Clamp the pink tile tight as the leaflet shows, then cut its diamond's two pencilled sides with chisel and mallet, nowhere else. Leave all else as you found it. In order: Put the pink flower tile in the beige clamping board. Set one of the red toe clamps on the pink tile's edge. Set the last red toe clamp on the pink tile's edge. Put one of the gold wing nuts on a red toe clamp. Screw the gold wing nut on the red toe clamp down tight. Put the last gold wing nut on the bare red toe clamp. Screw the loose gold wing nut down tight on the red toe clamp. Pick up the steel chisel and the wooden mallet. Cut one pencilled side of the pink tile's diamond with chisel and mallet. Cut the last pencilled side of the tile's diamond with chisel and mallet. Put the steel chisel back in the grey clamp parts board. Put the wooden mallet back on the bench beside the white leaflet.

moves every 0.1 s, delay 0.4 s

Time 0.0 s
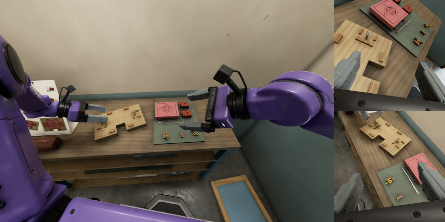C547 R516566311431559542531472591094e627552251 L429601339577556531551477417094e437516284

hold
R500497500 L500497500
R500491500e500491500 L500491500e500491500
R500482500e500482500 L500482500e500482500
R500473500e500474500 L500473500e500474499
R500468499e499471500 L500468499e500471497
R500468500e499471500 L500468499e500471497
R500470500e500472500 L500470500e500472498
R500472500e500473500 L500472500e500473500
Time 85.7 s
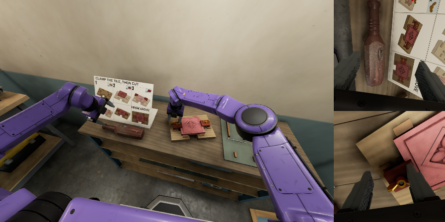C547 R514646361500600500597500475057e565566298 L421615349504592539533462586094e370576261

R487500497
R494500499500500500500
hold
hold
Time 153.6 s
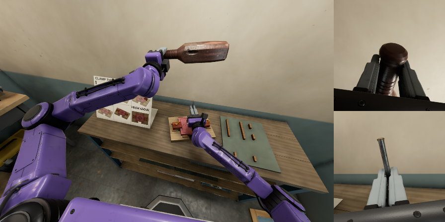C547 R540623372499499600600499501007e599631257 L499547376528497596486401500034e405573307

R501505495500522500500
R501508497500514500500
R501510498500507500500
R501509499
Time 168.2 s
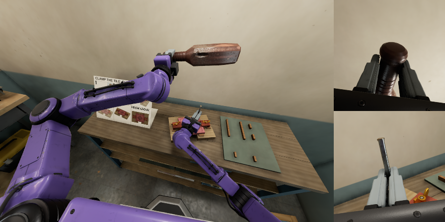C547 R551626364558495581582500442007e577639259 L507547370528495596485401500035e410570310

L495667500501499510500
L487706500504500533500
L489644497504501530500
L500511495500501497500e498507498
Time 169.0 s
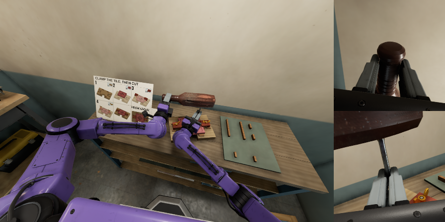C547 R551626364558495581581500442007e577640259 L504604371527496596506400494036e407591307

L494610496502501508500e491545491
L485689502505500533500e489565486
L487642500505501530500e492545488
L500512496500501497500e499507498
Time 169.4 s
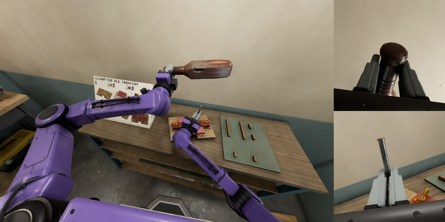C547 R550626364558495581582501442007e576640260 L507560371527496596485401500034e409577310

L511386494496501473500e507465509
Re500501501 L513314497496500474500e512433514
L508357496e509447510
L502485494
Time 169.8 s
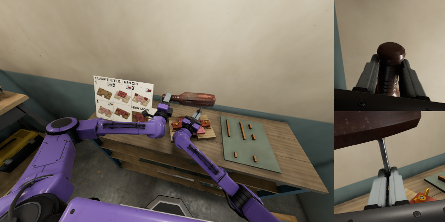C547 R551626364558496581581500442007e577640259 L504602371527498596507400496035e407591306

L495611497502501508500
L485690502505501534500
L487643500504501531500
L499513496499501497500e500507498
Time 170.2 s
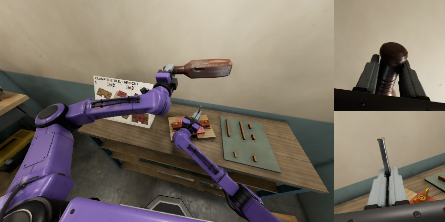C547 R550626364558495581582501442007e576640260 L507560371527495596484401500034e409577310

R501499498 L511387494496500473500e505469508
R504496497e500498500 L513315496496500475500e512434513
R506494495e504501496 L511319494498501484500e516429511
R508495493 L510382488e515448507
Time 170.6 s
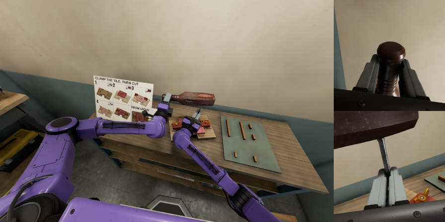C547 R551626364558496581581500442007e577640259 L504603371528497596506400495036e407590306

R506498493 L509443486e512476504
R505503496 L507480491e508493503
R503505499
hold
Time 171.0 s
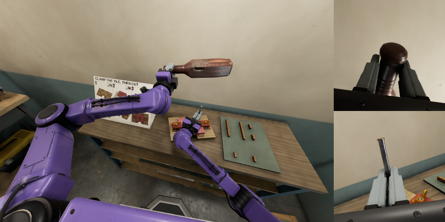C547 R552626363558496581582500442007e577639259 L507556371526496596486401500035e409576310

hold
hold
hold
hold
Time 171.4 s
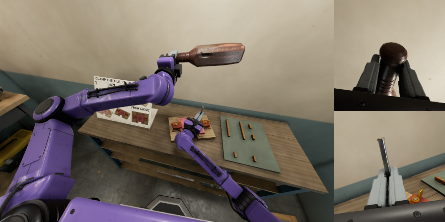C547 R553627362558495581582500442007e579640257 L510547368528496596484401500034e413570311

L499567499501500497500
L496636497502500501500
L490698497504500522500
L484696496504500539500
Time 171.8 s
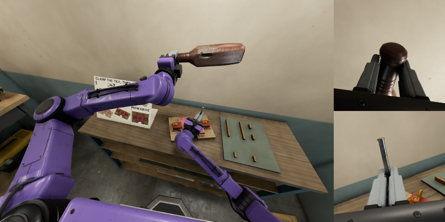C547 R553627362558495581582500442007e579640257 L510547368528495596484401500034e413570311

L493582495501500517500
L506443494498500480500e503488504
L512344496496501472500e507449510
Re499502500 L510316498e511432510
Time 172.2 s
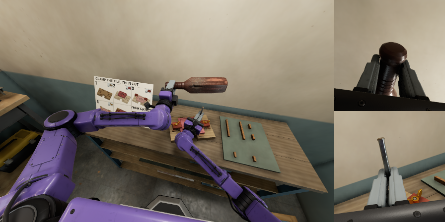C547 R553627362558495581582500442007e579640257 L508589369528496596496400497034e410584310

Re500501499 L504417496e504469504
L499549495500501499500e498523497
L491660499502501524500e490558490
L485685501504501540500
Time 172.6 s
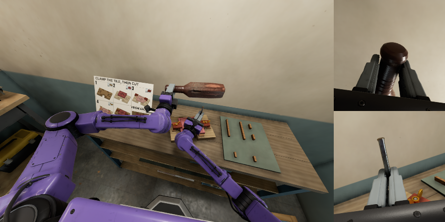C547 R553626362558495581581500442007e579640257 L509577368527494596488401498035e410585309

L493581498502501518500
L506444495499500481500
L512345496496500473500
L511317497497501480500
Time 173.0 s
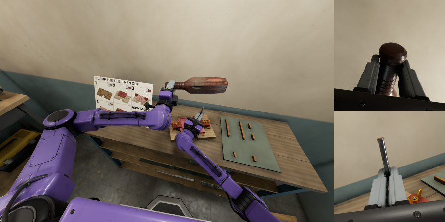C547 R553626362558495581582500442007e579640258 L508589368528497596497400497034e410583310

L504416495499501489500
L499549494500501498500e498527497
L490659498503501521500e489562490
L484686501504500538500
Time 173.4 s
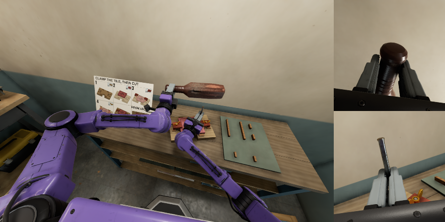C547 R553626362558495581582500442007e579640257 L509576369527495596490400498035e410584310

L493581499502500517500
L507444495498500480500
L513345496495501474500
L511306497497501480500
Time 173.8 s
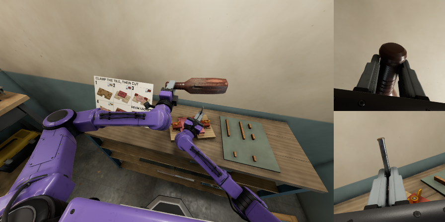C547 R553626362558495581582500442007e579640258 L508589368528496596498400497034e410583310

L504348494
L501413492
hold
L499488500500501497500
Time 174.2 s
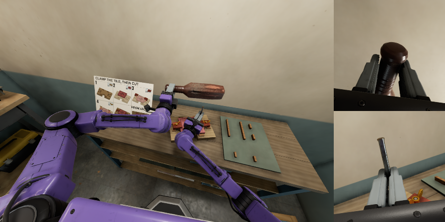C547 R553626362558495581582500442007e579640257 L509576369526495596490401498035e410584310

hold
L500498500500500496500
R500500499500500500500
L500499499500500496500
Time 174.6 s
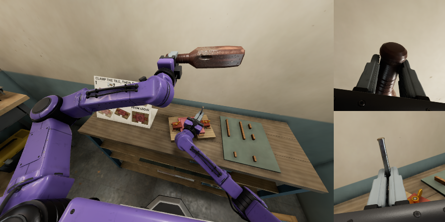C547 R553626362558495581581500442007e579640258 L509547367527495596487401499035e412568311

L500499499500500496500
L500498499
hold
hold
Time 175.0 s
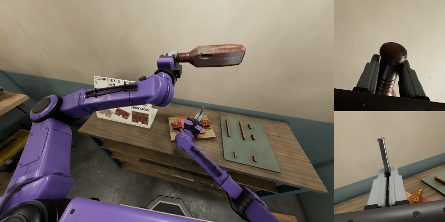C547 R553626362558495581582500442007e579640257 L509547367528495596486401499034e412568311

R500487500e503497505 L487496504501501498500
R500473500499500500500e509491512 L473493510501503499500
R501457498496497500500e515487515 L456489517500504500500
R503451496491494501500e525482517 L443486521500505500500
R507462493483488502500e538476514 L436484523500506501500
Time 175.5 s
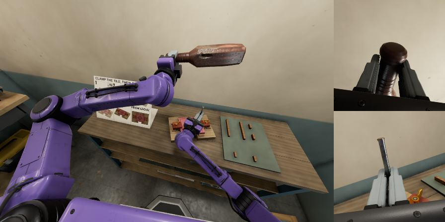C547 R553626362558495581582500442007e579640257 L509547367528495596485401499034e412568311

R511478491476483502500e553467512 L434484523501506501500
R513493489471480502500e563457508 L434484523501506502500
R514501487469478502500e565448505 L434485523500506501500
R513505485468478503500e562443500 L433487522500506501500
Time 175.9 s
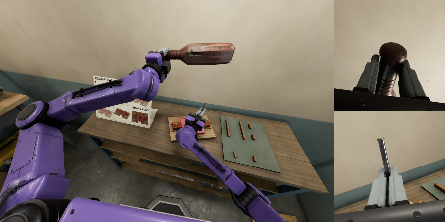C547 R554616362556499583583498444007e583637261 L498545372532496595488401500034e401571305

R513506483468478503500e556442495 L431489519500506501500
R514506482467478503500e549442491 L429496513500506501500
R515506481467478503500e542444488 L428502507500505500500
R516505480467478503500e533449487 L429511499500504499500
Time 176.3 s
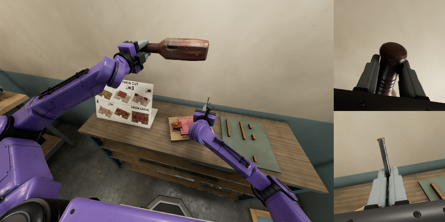C547 R558611359538525589592487464007e601625264 L477541380540497592493400500034e386572293

R517504480468478503500e526455487 L432519491500503499500
R519504480469477503500e519463488 L436528483500502499500
R522506480470476502500e514473489 L441534477500502498500
R527508480472474500500e511481489 L446539472
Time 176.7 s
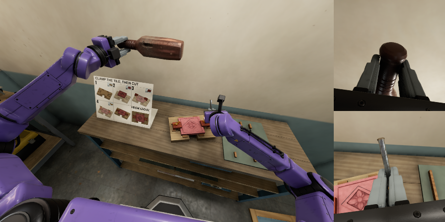C547 R562613355519553583598481490007e618606262 L458539385546500589498400500034e377572279

R533511480474472499500 L450542469
R540515480478470497500 L453546468499500498500
R545519481481468495500 L456549468
R550522482485466494500 L460553469
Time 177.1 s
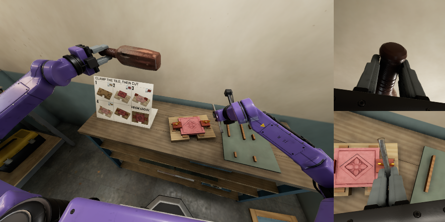C547 R568616348497582557596486524007e626593258 L434548381550500586500400500034e370574262

R554525483488464493500 L465557470e507542461
R557527484490464492500 L472560472e511547464
R558529485492464492500 L478563474499500496500e514547468
R554532487493467492500 L484566476e519551472
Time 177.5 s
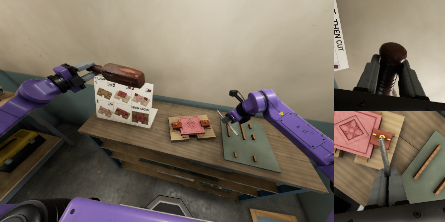C547 R579620341486594531582494557007e628588254 L418562371551500586501400499034e368577244

R547536489495471493500 L488568479499500496500e521550475
R534542492496479495500 L492570481499499496500e523546479
R521546494498486497500 L495571484e524542482
R510544497 L497570486499498496500e525539485
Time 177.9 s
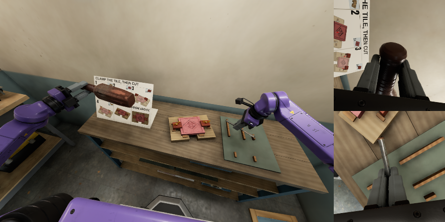C547 R597629336485598512553498585007e631586250 L406581362550500587502400499034e371591232

R504537498 L498567487499498497500e525536488
R502525499 L499558489499498497500e521528491
L500545491
L500528494
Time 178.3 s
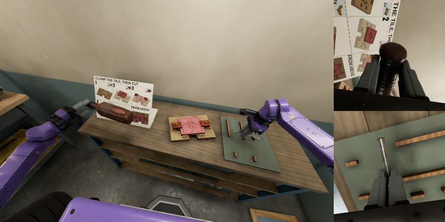C547 R610642333489599503529500596007e631587249 L402604356549500587501400499034e377606224

hold
hold
L501499499
hold
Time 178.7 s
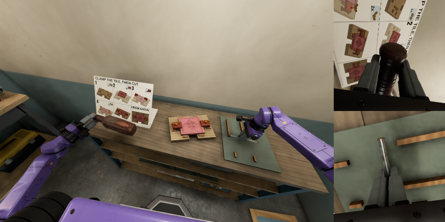C547 R611652333489599503526500597007e630589249 L401624352547500588501400500034e384616221

hold
L500498499499500497500
R500500500 L500500499
R501507500 L500509499
R501514500 L500519499
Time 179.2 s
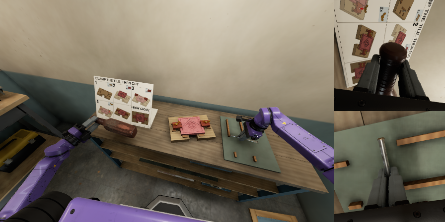C547 R611652333489599503526500597007e630590249 L401628352547500588501400500034e386618220

R502519499500499500500 L500528500
R501519500 L500532500
R501517499 L500533500
R500515499500500500510 L500534499
R501509499500500500505 L501534499498500497500
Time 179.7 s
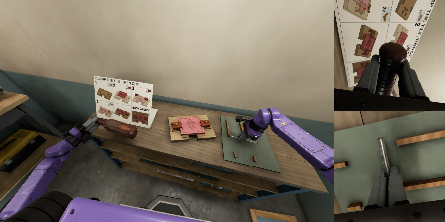C547 R611654333489599503526500597007e630590249 L401630352547501588500400500034e386619221

L501533500497500498500e501504507
L501526502491500500500e488490507
R500501500 L501518504485500502500
L501511505480501504500
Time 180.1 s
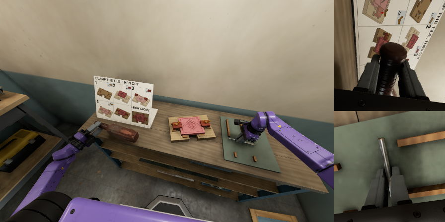C547 R611660333489599503525500597017e630592249 L401641352547501588501400500034e390624222

L502507505477501505500
L503504505476501505500
L503502506476501506500
L503500506477501506500
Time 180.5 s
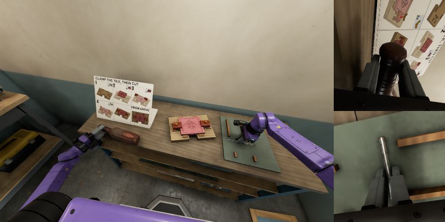C547 R611661333489599503525500597012e630592250 L401651352547508588503400508034e388623224

L504500507477501506500
L506500507476501505500
L508501508476501505500
L508502508476501505500
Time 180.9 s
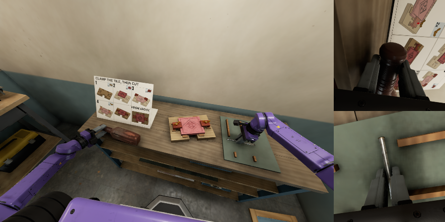C547 R611661333489599503525500597012e630592250 L401653354545534583511406532034e375605230

L507502507476500506500
L503502507476499506500
L501501506477498507500
L499501506477498507500
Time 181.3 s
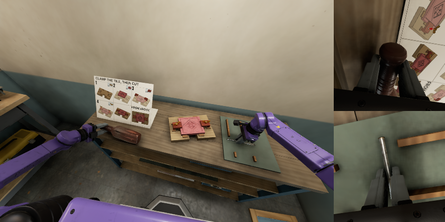C547 R611661333489599503525500597012e630592250 L402654357542557570519419555034e368584244

L499501506477499508500
L499502507477499508500
L499502507477499509500
L499502506477499509500
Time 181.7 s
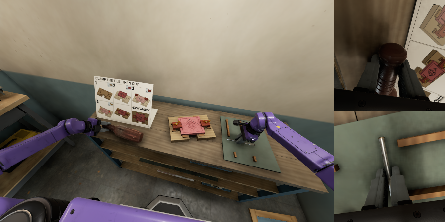C547 R611661333489599503525500597012e629592250 L404655359538577552526438574034e369579255

L499502506477499509500e518500542
L499503506478499509500e521501544
L499503506478499509500e524501543
Re499503500 L499502505481499508500e523500538
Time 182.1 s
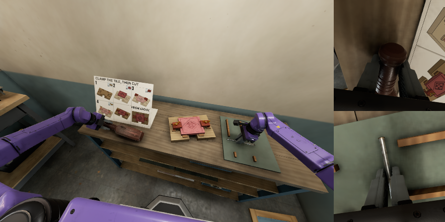C547 R611661333489599503525500597012e629592250 L405656361531590529531461587034e371579267

L499503503485499509519
L499502502491499507500
hold
hold
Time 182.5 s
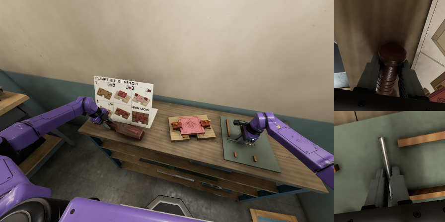C547 R611661333489599503525500597012e629592250 L405657362522598505533488593034e378579281

hold
hold
hold
hold
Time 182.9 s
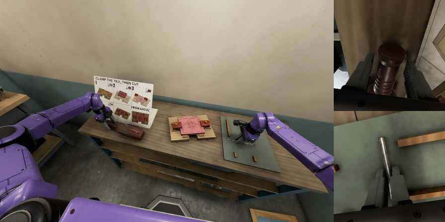C547 R611661333489599503525500597012e629593250 L406658363514599491533504594053e383579289

hold
L499500500
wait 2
R500496500500500500514 L500499501500500500507
R500490499500500500528 L500495501500500500515
R500477499501500499500 L500486501
R499464497503500498517 L500475499501500500510
R497456492509500496500 L501462495504500501500
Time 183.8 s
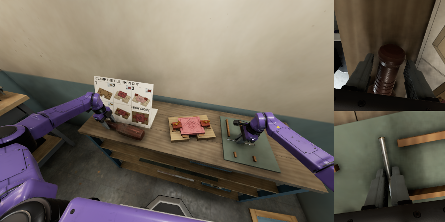C547 R611661333489599503525500597012e629593250 L405658363514599491533504594053e383579289

R493453486515500493514 L503454490509500503505
R491454481520500491500 L505453484514500504500
R490455479522500490515 L506457479518500505504
R490456478522500490500 L507462477520500506500
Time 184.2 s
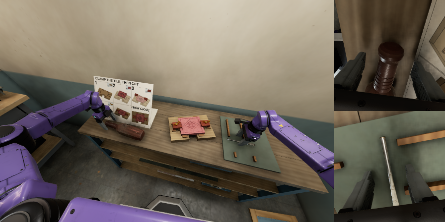C547 R611655333490599504525499597057e630591248 L405655363513599491533504594078e383577289

R490457479521500490508 L507465478521500506505
R491463482519500492500 L508466478520500506500
R492470485515499493500 L508467478520500506500
R495481491510499496500 L507471481517500506500
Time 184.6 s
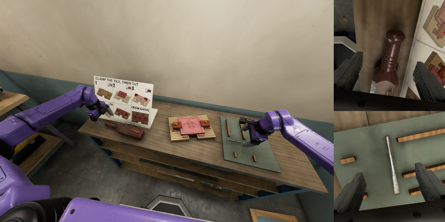C547 R609640328499597523524478594086e634583236 L406640360510599505533493594087e376574278

R497490495 L505476484514500505500
L503485491509500503500
hold
L501498499
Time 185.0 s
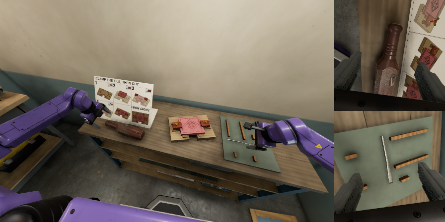C547 R606628322509589544520455587094e635575221 L408629352503596528534473590092e370576262

hold
hold
hold
hold
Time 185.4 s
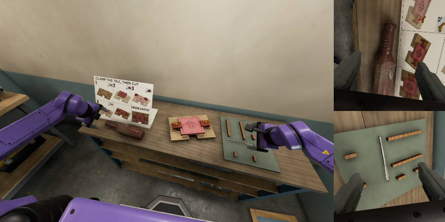C547 R605625321510587548519451585094e634574219 L410623348499592540536463586092e368579254

hold
R501501501
hold
hold
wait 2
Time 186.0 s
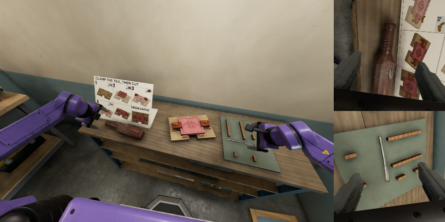C547 R605625321510587548519451585094e635574218 L410623348499592540536463586092e368579254

hold
hold
hold
hold
